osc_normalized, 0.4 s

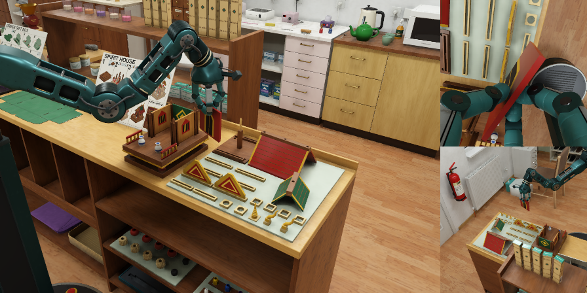R 478 420 1162, 2 4 -100, -41 -91 -5, 3, tips 0 -13 153, 7 4 150, -7 4 152. Base. Camera 1011 -462 1627, -42 76 -50, 87 50 2

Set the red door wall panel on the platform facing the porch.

[-0.004, 0.002, 0.004, 0.000, 0.000, 0.000, 1.00, 0.000, 0.000, 0.000, 0.000, 0.000, 0.000, 0.000, 0.000, 0.000, -0.511, -0.052, 0.338]
